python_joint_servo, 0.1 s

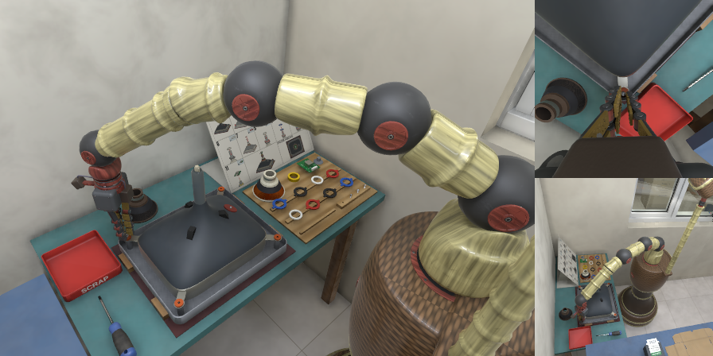R joints -21 63 16 45 0 55 168, 779 289 69, 1 0 -100, -55 83 0, 10. Torso joints 227. Base. Camera 81 609 834, 45 -63 -63, -79 -61 5
arm.servo_j([-0.368, 1.106, 0.275, 0.789, 0.002, 0.956, 2.925])
arm.gripper.move(0.010)
torso.move(0.227)
base.move(0.000, 0.000, 0.000)

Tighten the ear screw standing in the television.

arm.servo_j([-0.368, 1.104, 0.275, 0.790, 0.003, 0.958, 2.923])
arm.gripper.move(0.023)
